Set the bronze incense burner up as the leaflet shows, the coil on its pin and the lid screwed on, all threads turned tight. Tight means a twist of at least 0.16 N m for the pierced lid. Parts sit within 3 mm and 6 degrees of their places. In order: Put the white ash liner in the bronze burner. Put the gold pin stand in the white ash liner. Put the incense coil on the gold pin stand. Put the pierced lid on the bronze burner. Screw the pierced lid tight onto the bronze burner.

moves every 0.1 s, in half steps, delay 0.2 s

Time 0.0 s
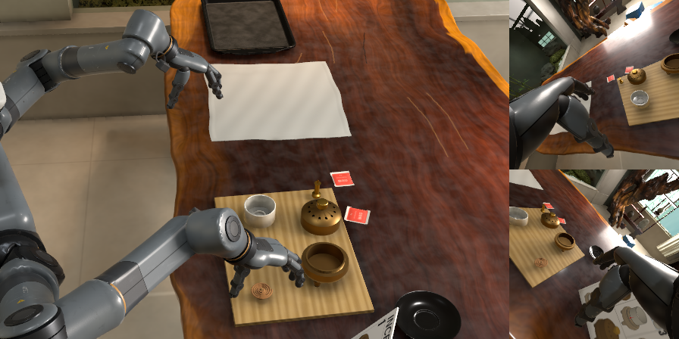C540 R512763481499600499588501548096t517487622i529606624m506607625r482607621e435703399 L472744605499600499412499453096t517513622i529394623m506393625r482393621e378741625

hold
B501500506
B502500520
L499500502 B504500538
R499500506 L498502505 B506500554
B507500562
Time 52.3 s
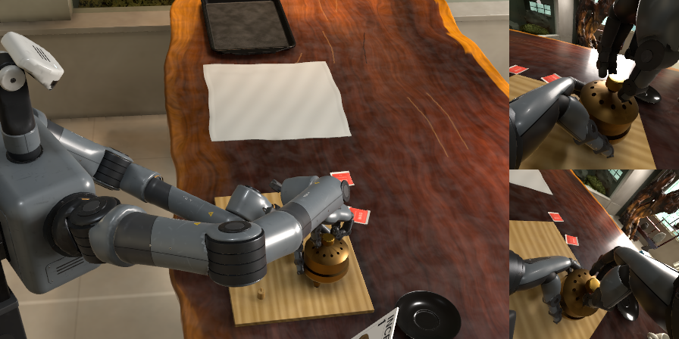C540 R550795544500600500581500559038t517519624i526573625m506574624r487540567e500714453 L548816547545568442421500439096t517513622i529390622m506396625r483400621e421787591

Li500516505m498512501
Li500516505m498512501
R501502498t500506500i500495500m500496500 Li500516505m498512501
R500502496 Li500516505m498512501
R501500494i500495500m500496500 Li500516505m498512501
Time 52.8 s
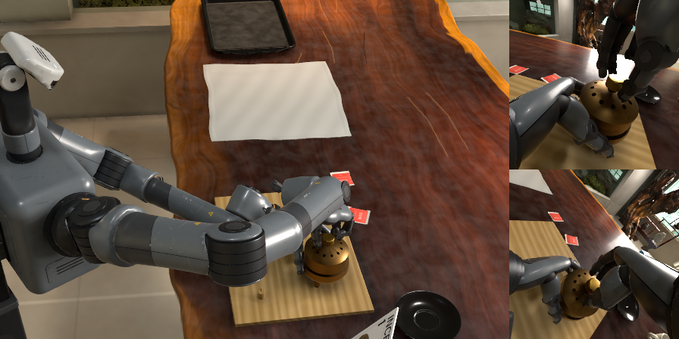C540 R550795544500600500581500559036t517520624i526573625m506573624r487540567e500714453 L548816547545568442421500439096t517513622i529390622m506396625r483400621e421787591

Rt500505500i500495500m500496500 Lt502473505i500516505m498512501
Rt500504500i500495500m500496500 Li500516505m498512502
Rt500504500i500499500m500496501 Li500515505m498512502
Rt500499500i500501500m500496501 Li500515505m498512501
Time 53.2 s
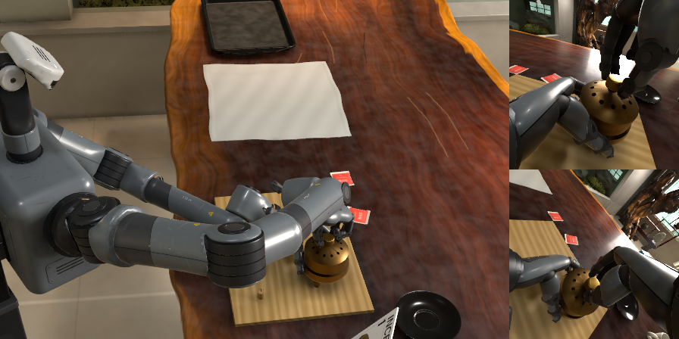C540 R550795543500600500581500559024t517527624i525567625m506567624r487540567e500714452 L548816547545568442421500439096t517513622i529390622m506396625r483400621e421787591

Rm500498500 Li500515505m498512501
Rt501511497i499493498m500496498r500500499 Li500516505m498512501
R500502500t502520494i499488497m500493496r500500497 Li500515505m498511501
Rt502518495i499490498 Li500515505m498511501
Rt502519495i499489498m500492497r500500497 Li500515505m498512501
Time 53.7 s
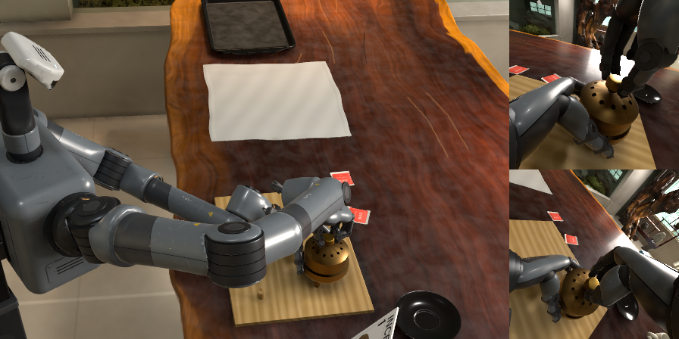C540 R550795543500600500581500559021t517528623i525566625m506565624r487540565e500714452 L548816547545568442421501439096t517514622i529390622m506396626r483400621e421787590

R500500500502514501500t502519494i499489497r500500497 Li500515505m498512501
R500502500502540501500t502520494r500500497 Li500515505m498512501
R500502500500566500500t503521493i499488496m500490496r500500497e514482542 Li500515505m498511501
R501502498499590502500t506523492i499488496m500489495r500500497 Lt503473505i500515505m498512501
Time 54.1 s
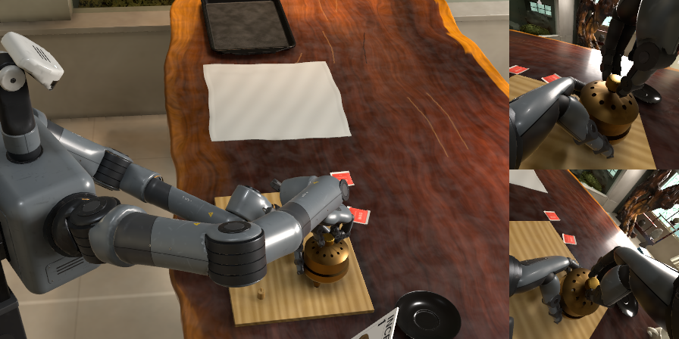C540 R550795543500600501588500548020t514529623i525566625m506565624r487540562e501713454 L548816547545568442421501439096t517514621i529390622m506396626r483400621e421787590

R503502499499602502500t509526491i499487496m500487495 Li500515505m498512501
R501502498498606499500r500501498 Li500515505m498512501
R501502498498606499500m500487495r500501498 Li500515505m498512501
R501504498499606502500t510526491e519510594 Li500515505m498511501
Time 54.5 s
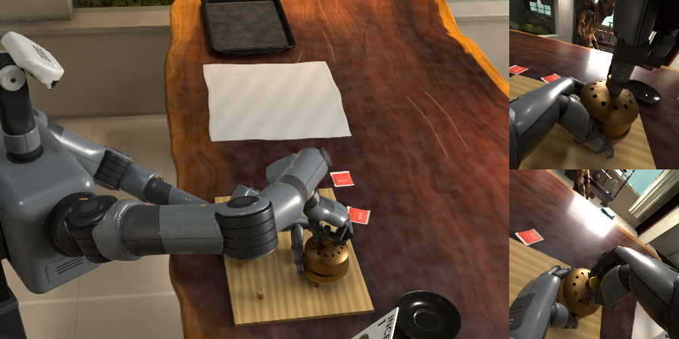C540 R550795543500600501597500477019t513529623i525565624m506565624r487541558e506711469 L548816547545568442421501439096t517514621i529390622m506396626r483400621e421787590

R501504498499606502500 Li500515505m498511501
R499504497499606502500i499487496r500501499 Li500515505m498511501
R499504497499606502500 Li500515505m498512501
R499504497499606502500 Li500515505m498512501
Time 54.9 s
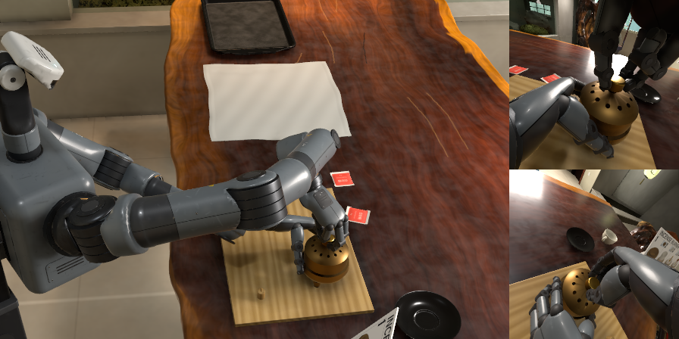C540 R550795543500600500551500414019t514529623i525565625m506565624r487542557e509715488 L548816547545568442421500439096t517514621i529390622m506396626r483400621e421787590

R499504497500606500500 Li500515505m498512501
R499506497502604501500 Li500515505m498511501
R499506497501604503500 Li500515505m498511501
R499506497501606503500 Li501514505m498511501
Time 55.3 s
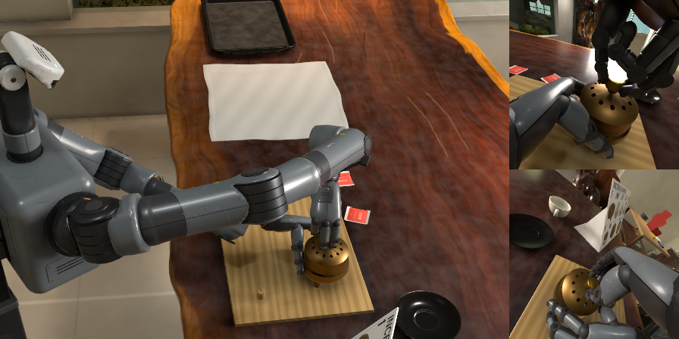C540 R551795543501600500474500403019t515529623i525565625m506564624r486542556e510725499 L548816547545568442421500439096t517514621i529390622m506396626r483400621e421787590

R500506496502606501500 Li501514505m498512501
R499506494502606501500t509527490m500490496r500501500 Li501515505m498511501
R499506494501606503500 Li501514505m498511501
R500506496501606503500 Li501514505m498511501
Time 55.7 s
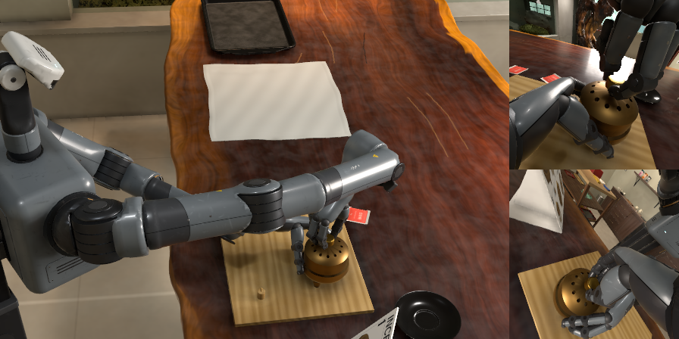C540 R551795543501600500413501452019t515528623i525565625m506563624r486542556e510735501 L548816547545568442421501439096t517514621i529391622m506396626r483400621e421787590

R500506496500606500500e508504415 Li501514505m498511501
R500504496500606500500 Li501514505m498511501
R500504496502596501500 Li501514505m498511501
R500504496503578502500 Li501514505m498511501
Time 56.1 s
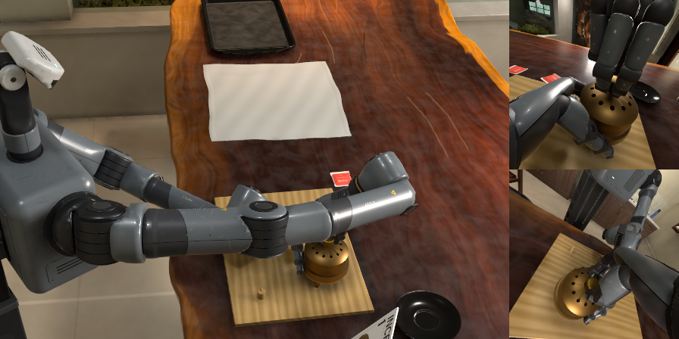C540 R551795543501600499404501529019t515528623i525565624m506563624r486543556e512737485 L548816547545568442420500439096t516514621i529390622m506396626r483400621e421787591

R500504496503550499500 Li501514505m498511501
R500504496503522499500 Li501514505m498511501
Li501514505m498511501
R499504497500502500500 Li501514505m498511501
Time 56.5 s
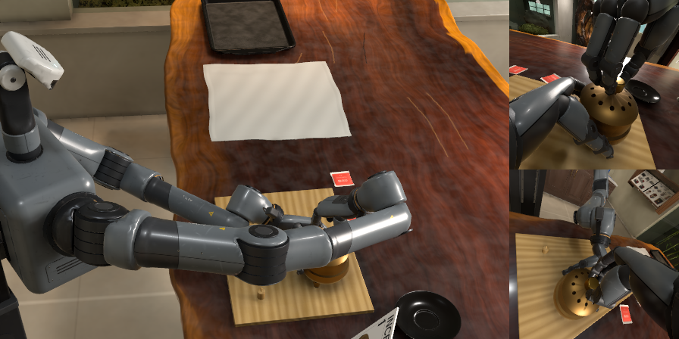C540 R551795543500600500423500563019t515528623i525565625m506563624r486543556e511736472 L548816547545568442420500440096t516514621i529390622m506396626r483400621e421786591

Rt510528490m500491496 Lt504473505i501514504m498511501
Li501514505m498511501
R501502498t505514496i499493498m500495498 Li501513504m498512501
R501502498500496500500t498500500i500499500m500500501 Li501513504m498512501
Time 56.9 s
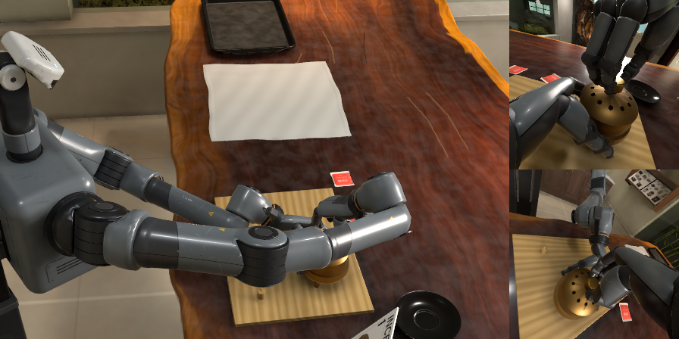C540 R551795543500600500423500564019t517528623i525565625m506563624r486543556e511735472 L548816547544568442420500440096t517513622i529391622m506396626r483400621e421787591

Rt498499500i500501500m500501500 Li501514504m498512501
R501502498501496498500t499499500i500501500m500502500 Li501513504m498512501
R502502497501494498500t500499500i500502500m500502500 Li501513504m498512501
R501502498500494500500t500498500i500502500m500503500 Li501513504m498512501
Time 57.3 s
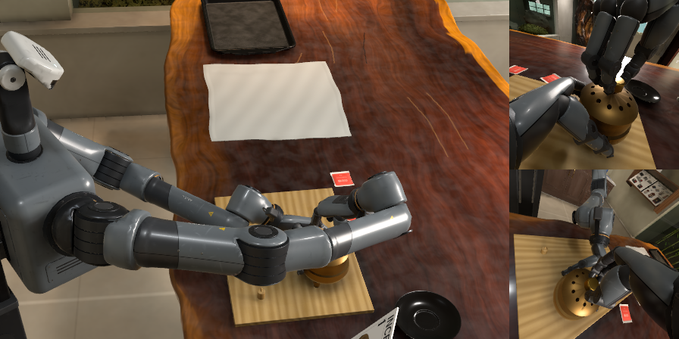C540 R551795543500600500422500562023t515526624i525567625m506565624r486543556e511736473 L548816547544568442420500440096t517513622i529391622m506396626r483400621e421787591

R501502498500482500500t500492500i501508500m500509500r500498504 Li501513504m498512501
R501502498500458500500t501494500i501506500m500509500r500497506 Li501513504m497512501
R502502501500430500500m500505500r500498507 Li501513504m497512501
R501502503500408500500t501499500r500499506 Li501513504m497513501
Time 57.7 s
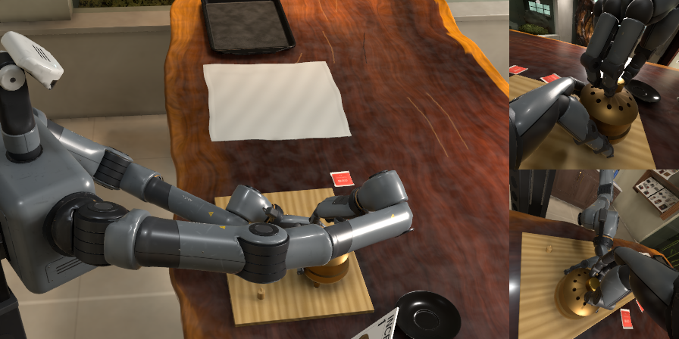C540 R551796543500600500412500548036t515520624i526573625m506573624r487541560e512737478 L548816547544568442420500440096t517513622i529391622m506396626r483400621e421787591

R501502503498396499500t501500500r500500504 Lt503474505i501513504m497512501
R499500502498392499500 Li501513504m497512501
R499498502498392499500r500500501 Li501513504m497512501
R500500500499392497500r500500501 Li501513504m497512501
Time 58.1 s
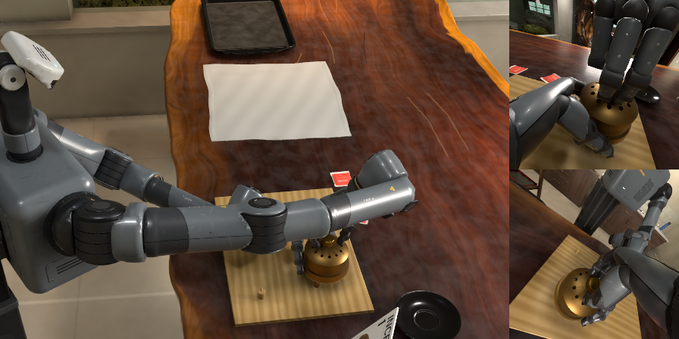C540 R551796543500600500403500475038t517519624i526574625m506574624r487540566e511737498 L548816547544568442420500440096t517513622i529391622m506396626r483400621e421787591

R502500501498392499500 Li501513504m497512501
R502498501498392499500e497450498 Li501513504m497512501
R502498501498392499500 Li501513504m497512501
R500498500498392499500 Li501513504m497512501
